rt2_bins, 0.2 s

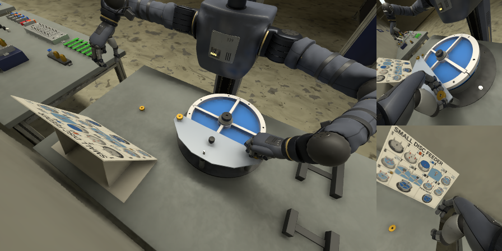R 440 -351 241, 0 0 -100, 98 -20 0, 36, tips 15 21 124, 24 72 125, 6 72 125, -10 40 66, -22 39 60. L 466 301 131, 0 -1 -100, 27 96 0, 17, tips 20 -32 123, 23 -65 125, 5 -62 124, -10 -42 56, -22 -42 51. Base. Camera 815 230 641, -52 -30 -80, -51 86 1

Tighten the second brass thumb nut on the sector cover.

0 128 128 128 128 128 128 160 128 128 128 128 128 128 128 128 128 128 128 128 128 128 128 129 128 128 129 129 51 255 127 128 128 128 128 128 128 127 129 128 128 128 128 128 128 128 128 128
